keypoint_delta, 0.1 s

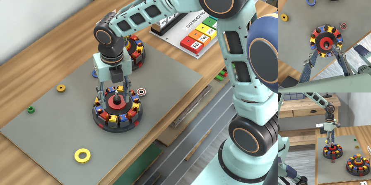R -73 997 797, 0 100 -1, 94 1 34, 60. Base. Camera 1106, 0 77 64, 100 0 0

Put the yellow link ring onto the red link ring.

R482498451500500500500500500 B500500500
